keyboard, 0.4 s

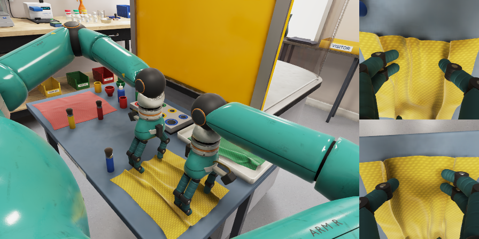R 72 437 382, 0 100 -1, -70 0 -71, 64, tips 0 -40 145, 12 41 147, -12 41 147. L -56 436 507, 0 100 -1, 70 1 72, 60, tips 0 39 145, 12 -38 147, -12 -39 147. Base. Camera 470, 3 50 86, 100 -7 0

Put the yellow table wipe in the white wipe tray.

R> d2 w3 thumb 0 1 0 index 0 -1 0 middle 0 -1 0 L> d1 w2 x11 thumb 0 -3 0 index 0 3 0 middle 0 3 0
